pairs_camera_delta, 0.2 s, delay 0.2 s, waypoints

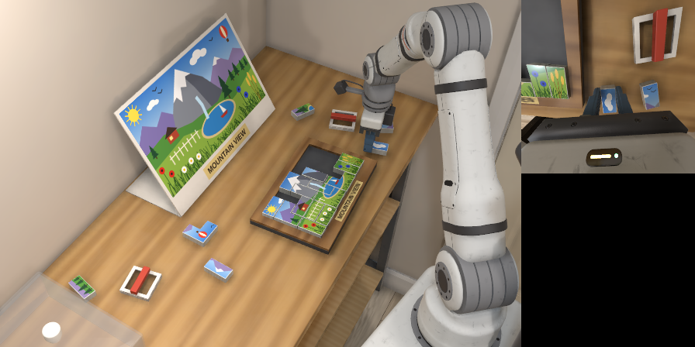R 264 -76 1601, 0 68 73, 30 -70 65, 27. Base. Camera 1136, 0 -69 -73

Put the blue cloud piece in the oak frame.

position x=-12 y=-29 z=-39 rotation rx=-0.3 ry=+5.5 rz=+5.8 grip=-5 | base forward=+0 left=+0 turn_left=+0.0
